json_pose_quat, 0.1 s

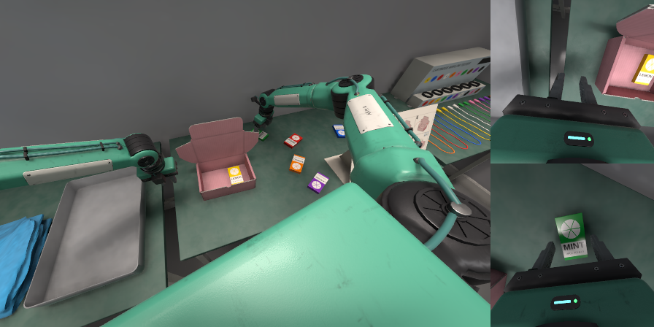R 734 -466 43, 17 6 -98, 37 -93 1, 73. L 565 46 135, 16 -5 -99, -22 -98 1, 30. Base. Head -29 52. Camera 122 -38 682, 54 -30 -79, -48 -88 0
{"right": {"position": [0.734, -0.466, 0.043], "rotation": [0.014, -0.978, -0.185, -0.089], "gripper": 0.073}, "left": {"position": [0.565, 0.046, 0.135], "rotation": [0.016, 0.990, -0.109, 0.084], "gripper": 0.030}, "base": [0.000, 0.000, 0.000], "head": [-0.501, 0.900]}

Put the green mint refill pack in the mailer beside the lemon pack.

{"right": {"position": [0.735, -0.465, 0.022], "rotation": [0.015, -0.978, -0.186, -0.090]}}
